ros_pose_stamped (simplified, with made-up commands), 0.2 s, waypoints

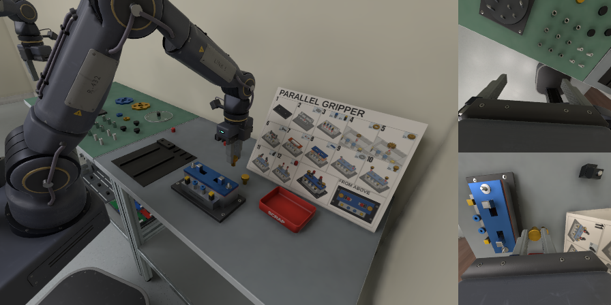R 399 -482 102, 0 0 -100, 94 -35 0, 25. L 434 296 230, 0 0 -100, 0 -100 0, 110. Base. Camera -172 -666 494, 80 28 -53, 35 -94 4
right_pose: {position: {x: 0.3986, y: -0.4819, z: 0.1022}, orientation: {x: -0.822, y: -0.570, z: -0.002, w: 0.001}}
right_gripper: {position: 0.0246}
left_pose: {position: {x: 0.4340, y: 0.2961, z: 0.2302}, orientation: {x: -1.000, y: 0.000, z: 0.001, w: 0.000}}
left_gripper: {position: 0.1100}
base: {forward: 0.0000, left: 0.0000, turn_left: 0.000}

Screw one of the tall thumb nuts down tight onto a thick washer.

right_pose: {position: {x: 0.3663, y: -0.4892, z: 0.1197}, orientation: {x: -0.695, y: -0.719, z: -0.001, w: 0.002}}
right_gripper: {position: 0.0005}
left_pose: {position: {x: 0.4339, y: 0.2963, z: 0.2303}, orientation: {x: -1.000, y: 0.000, z: 0.001, w: 0.000}}
base: {forward: 0.0002, left: 0.0001, turn_left: 0.000}
